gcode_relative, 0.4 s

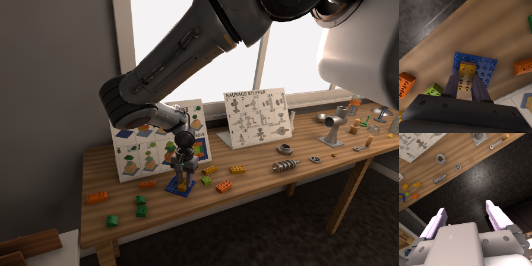R 428 -346 545, 0 0 -100, 0 -100 0, 94. L 365 359 26, 0 0 -100, 43 90 0, 30. Base. Camera -302 386 595, 88 -10 -46, -9 -99 5

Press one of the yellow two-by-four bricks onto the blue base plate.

T2 G91 G1 X0.3 Y-0.3 Z0.1 A0.0 B0.0 C0.0 S70.3
